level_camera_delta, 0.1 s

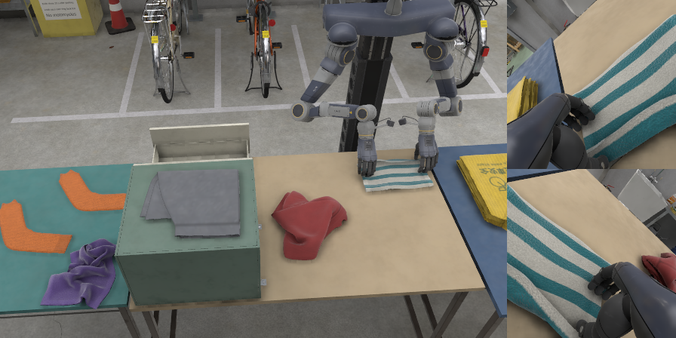R 450 1359 1348, -1 100 6, 6 6 -100, 49, tips 15 17 124, 21 82 125, 4 81 125, -12 78 122, -28 80 109. L 670 1358 1366, -1 100 6, -6 -6 100, 57, tips 15 -11 123, 21 -83 125, 4 -83 125, -12 -78 122, -28 -80 109. Base. Camera 2181, -2 71 70, 100 2 0

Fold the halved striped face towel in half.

R500501500500500500508t501496500i500505500m501506500r500503500l500504500 L500501500500500500498t501494501i500500500m500497501r500500500l500501500 B500500500
